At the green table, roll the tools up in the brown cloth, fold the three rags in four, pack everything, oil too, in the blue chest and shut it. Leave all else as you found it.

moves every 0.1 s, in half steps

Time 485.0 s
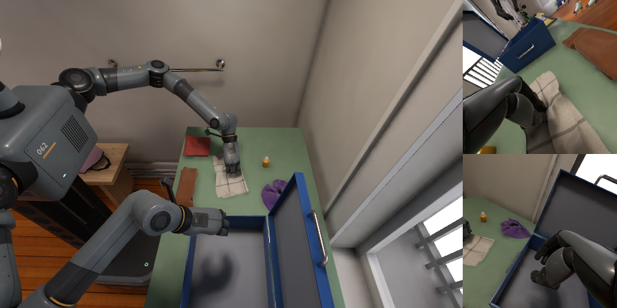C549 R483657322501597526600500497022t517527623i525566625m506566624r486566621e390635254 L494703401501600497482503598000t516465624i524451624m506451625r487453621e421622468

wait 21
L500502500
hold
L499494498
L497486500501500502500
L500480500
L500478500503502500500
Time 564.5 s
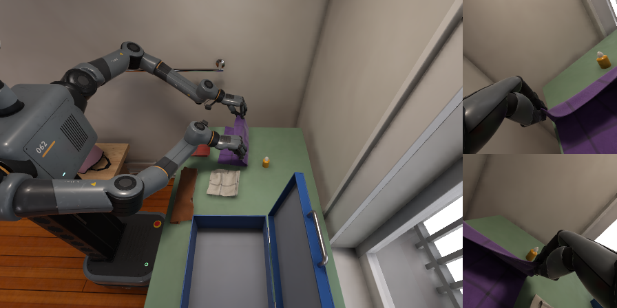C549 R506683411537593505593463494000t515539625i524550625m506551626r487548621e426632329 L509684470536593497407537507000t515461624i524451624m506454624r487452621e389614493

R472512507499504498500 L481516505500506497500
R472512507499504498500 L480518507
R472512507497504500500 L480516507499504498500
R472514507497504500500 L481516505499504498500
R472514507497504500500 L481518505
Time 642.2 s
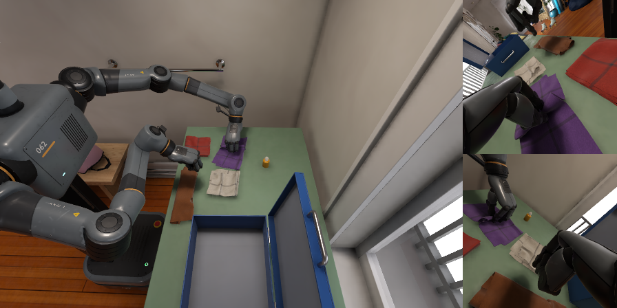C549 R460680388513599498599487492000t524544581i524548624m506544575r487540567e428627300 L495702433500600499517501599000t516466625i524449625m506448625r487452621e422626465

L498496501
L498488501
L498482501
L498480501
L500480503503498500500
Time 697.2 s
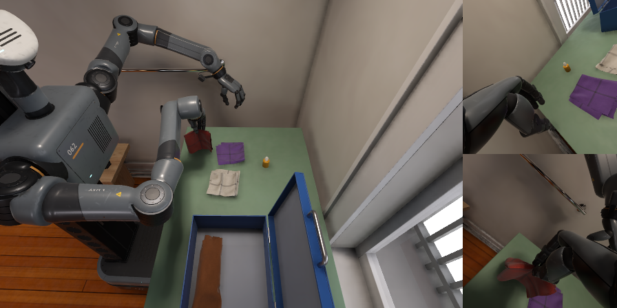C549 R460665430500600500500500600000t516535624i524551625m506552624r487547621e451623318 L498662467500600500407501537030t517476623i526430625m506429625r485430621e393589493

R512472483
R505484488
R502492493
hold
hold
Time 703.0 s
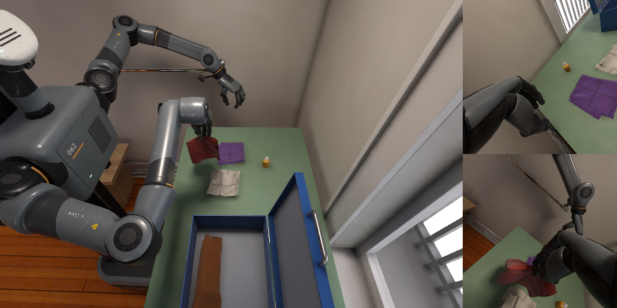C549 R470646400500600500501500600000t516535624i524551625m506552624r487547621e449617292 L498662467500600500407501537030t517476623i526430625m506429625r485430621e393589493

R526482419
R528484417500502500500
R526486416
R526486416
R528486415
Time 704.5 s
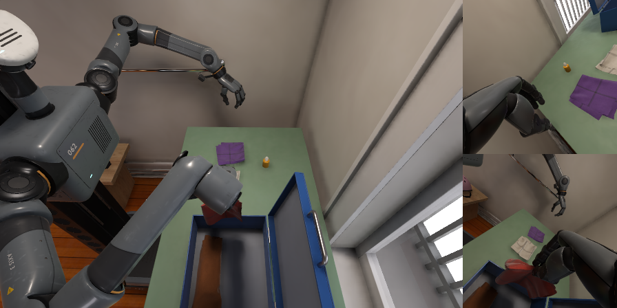C549 R490639331500600500503500600000t516535624i524551625m506552624r487547621e424612256 L498662467501600500407501537030t517476623i526430625m506429625r485430621e393589493

R524506410
R524504413497500500500
R522506414
R522508414496500501500
R522510414
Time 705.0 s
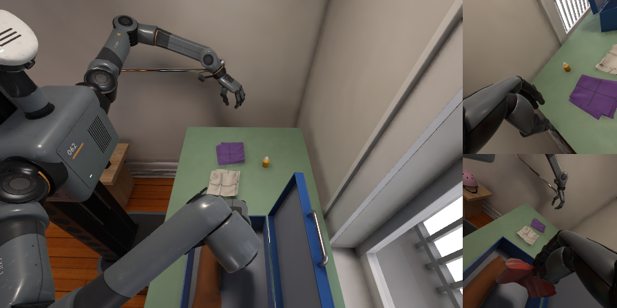C549 R497641307500600498503502600000t516535624i524551625m506552624r487547621e419612253 L498662467500600500407501537030t517476623i526430625m506429625r485430621e393589493

R521508415e499494498
R520510418497500500500e499490498
R520512418494500499500
R519522417494500499500
R520532418494500499500
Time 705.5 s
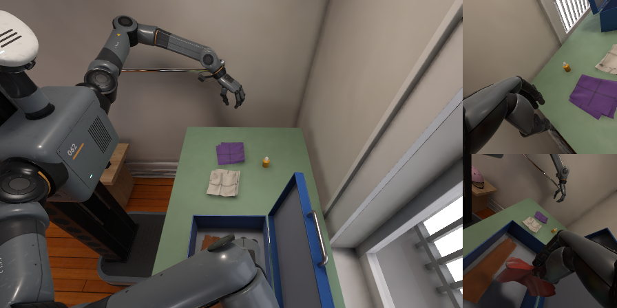C549 R502644285500600496503504600000t516535624i524551625m506552624r487547621e420612254 L498662467500600500407501537030t517476623i526430625m506429625r485430621e393589493

R519546422493500501500
R515552433493500501500
R509552451493500501500
R504548468492500499500
R501546479
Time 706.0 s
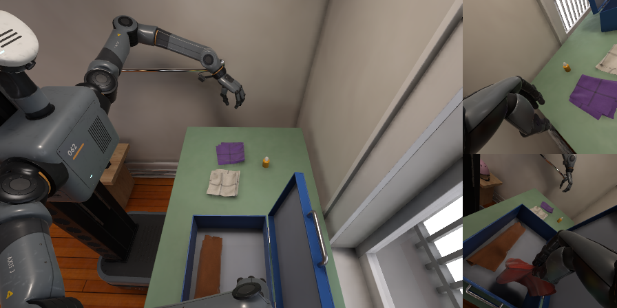C549 R506657269499600490503510600000t516535624i524551625m506552624r487547621e422615256 L498662467500600500407500537030t517476623i526430625m506429625r485430621e393589493

R500544487494500499500
R501540492494500499500
R501534494494500499500
R500524497
R500514500497500500500
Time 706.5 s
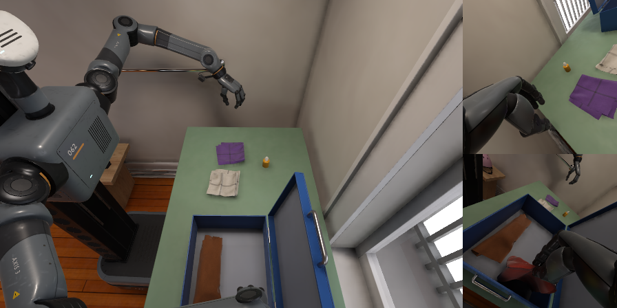C549 R506667266499599486502514599000t516535624i524551625m506552624r487547621e422619256 L498662467500600500407500537030t517476623i526430625m506429625r485430621e393589493

R500506500
hold
hold
hold
hold
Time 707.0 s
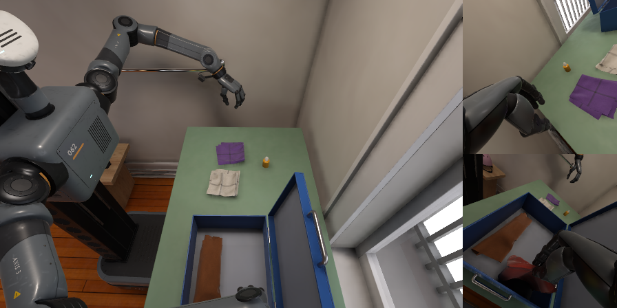C549 R506668266499599486503514599000t516535624i524551625m506552624r487547621e422619256 L498662467500600500407500537030t517476623i526430625m506429625r485430621e393589493

hold
hold
hold
hold
hold
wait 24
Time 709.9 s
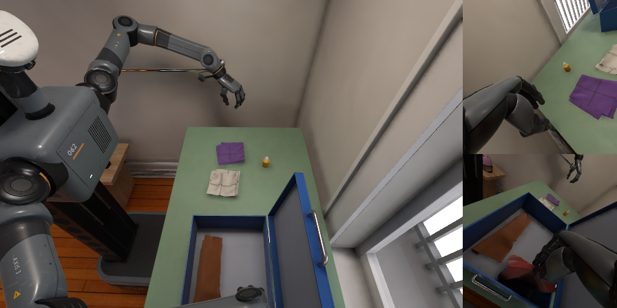C549 R506668266499599486503514599000t516535624i524551625m506552624r487547621e422619256 L498662467500600500407500537030t517476623i526430625m506429625r485430621e393589493

hold
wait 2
R497502500
R498504501e499494498
R497506503497502500500
R497510503494502499500
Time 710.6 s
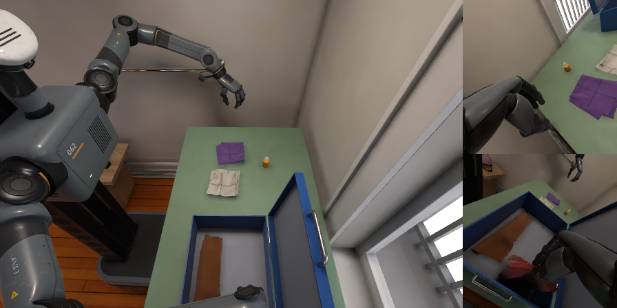C549 R505669266499599484503516599000t516535624i524551625m506552624r487547621e422618255 L498662467500600500407500537030t517476623i526430625m506429625r485430621e393589493

R497516505493500501500
R496518508490500500500
R496520514490500500500
R496520514489500499500
R498520517487500500500
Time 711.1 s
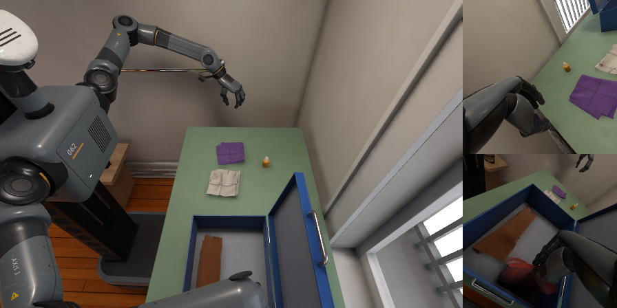C549 R505674269499597475503525597000t516535624i524551625m506552624r487547621e420619255 L498662467500600500407500537030t517476623i526430625m506429625r485430621e393589493

R500520518487500500500
R501520523487500500500
R499518524487500500500
R499518527487500500500
R500518528487500500500
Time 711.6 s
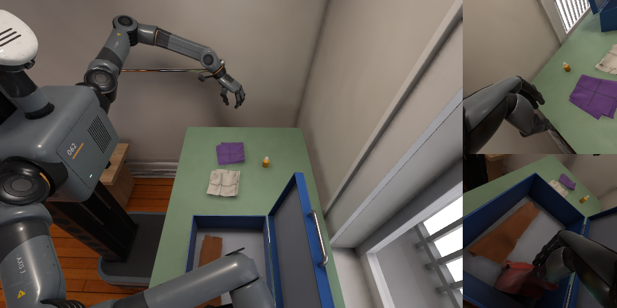C549 R505679275499593464503536593000t516535624i524551625m506552624r487547621e421621256 L498662467500600500407500537030t517476623i526430625m506429625r485430621e393589493

R500518528489500499500
R500518528490500500500
R502518527490500500500
R502516527492500499500
R500516528493500501500
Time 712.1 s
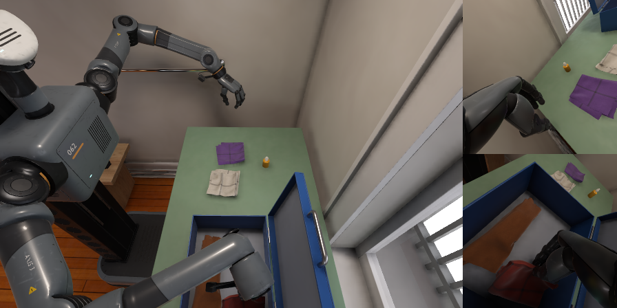C549 R505684282499589455503545589000t516535624i524551625m506552624r487547621e424623258 L498662467500600500407500537030t517476623i526430625m506429625r485430621e393589493

R500516528493500501500
R500518528493500501500
R502518527494500499500
R500518526494500499500
R499518527
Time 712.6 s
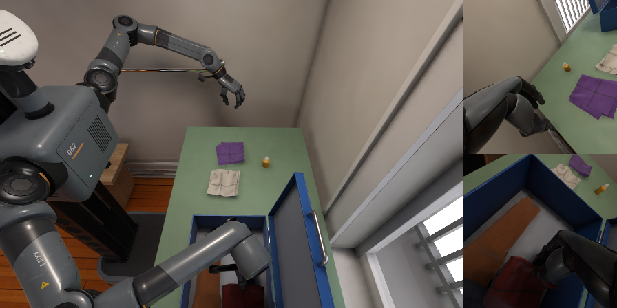C549 R505689289498587450503550587000t516535624i524551625m506552624r487547621e426626261 L498662467500600500407500537030t517476623i526430625m506429625r485430621e393589493

R500518528497500500500
R500518526496500501500
R500516526
R500516526497500500500
R501514523e510502509
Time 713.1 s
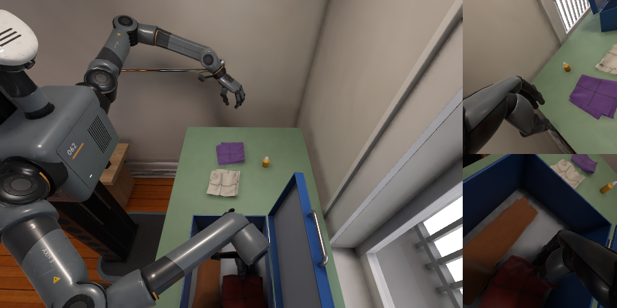C549 R505693296498585448503552585000t516535624i524551625m506552624r487547621e429629265 L498662467500600500407500537030t517476623i526430625m506429625r485430621e393589493

R501512520
R500510516499500498500
R500508513
R499506508
R499504506
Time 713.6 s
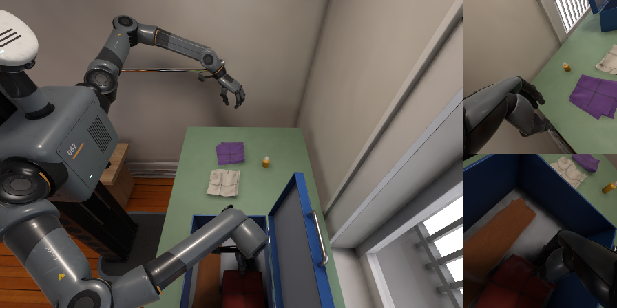C549 R506696300498585447504553585000t516535624i524551625m506552624r487547621e430629266 L498662467500600500407500537030t517476623i526430625m506429625r485430621e393589493

hold
hold
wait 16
R500500503t503518494i499490496m500496498r500502500
R501502504t502508497i500500499m500504500r499508500
R499502506501500502500t501494499i501513500m500514500r498518500
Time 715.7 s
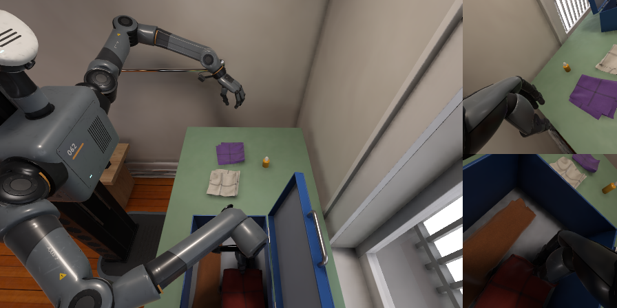C549 R506696300498585447504553585001t516536624i524553625m506555625r487552621e431630267 L498662467500600500407500537030t517476623i526430625m506429625r485430621e393589493

R499500506t501488500i502518500m500514500r498522501
R501500504t500485500i502517499m500514500r499514500
R501502504t500492500i501509499m500507500
R499502506500498500500i500502500r500501499
hold
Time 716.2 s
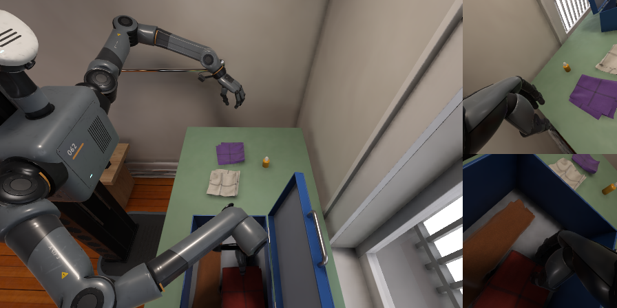C549 R506696302498585448503552585030t517523623i526570625m506570624r485570621e431630267 L498662467500600500407500537030t517476623i526430625m506429625r485430621e393589493

R499500506
hold
R500500503
hold
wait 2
R500498503503500500500
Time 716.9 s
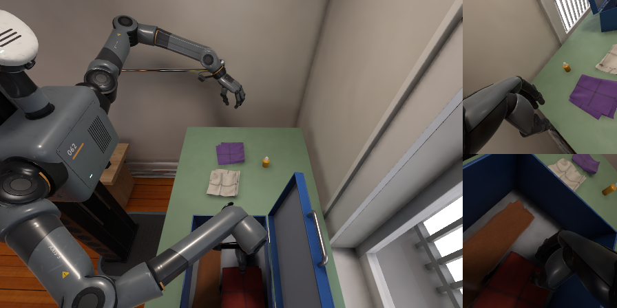C549 R506696302498585448502552585030t517523623i526570625m506570624r485570621e431630268 L498662467500600500407500537030t517476623i526430625m506429625r485430621e393589493

R499496508506500501500
R500492516510500500500
R500486518512502498500
R500476513514502498500
R499468506517500499500
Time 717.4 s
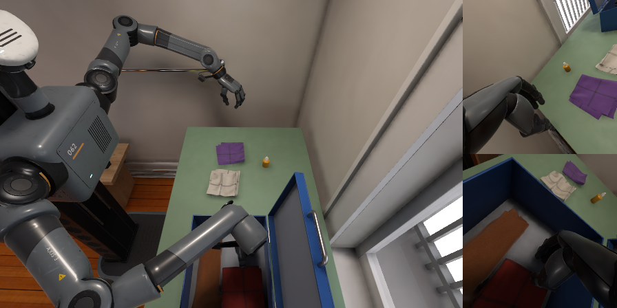C549 R506692306499590457503543590030t517523623i526570625m506570624r485570621e431630267 L498662467500600500407500537030t517476623i526430625m506429625r485430621e393589493

R499460498517500499500
R497452497518500500500
R499452498517500502500
R497454500514500501500
R498456504513500500500
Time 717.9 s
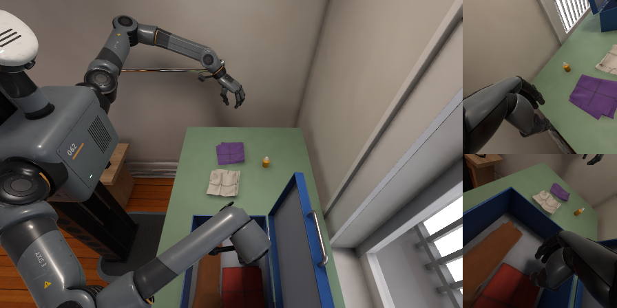C549 R505680307499596471503529596030t517523623i526570625m506570624r485570621e428627263 L498662467500600500407500537030t517476623i526430625m506429625r485430621e393589493

R496458508513500500500
R495460512513500500500
R493462516513500500500e496486493
R494462521511500501500
R494462524510498500500
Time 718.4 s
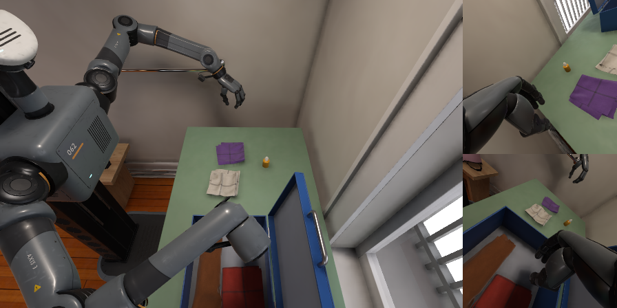C549 R504670312499598482503518598030t517523623i526570625m506570624r485570621e427624261 L498662467500600500407501537030t517476623i526430625m506429625r485430621e393589493

R492468525510498500500
R492472522
R496480517506500501500
R496488511
hold
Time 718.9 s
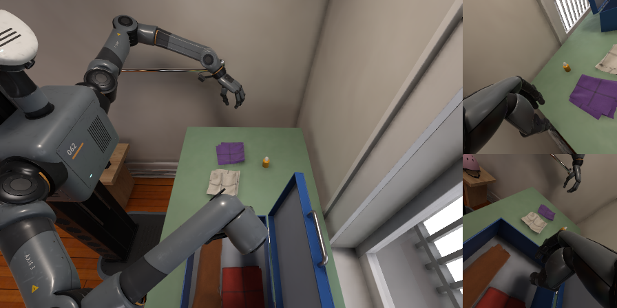C549 R502664316500599487502513599030t517523623i526570625m506570624r485570621e426623260 L498662467500600500407500537030t517476623i526430625m506429625r485430621e393589493

R500498500
hold
hold
R499500506
R497498513
R497496521500498500500
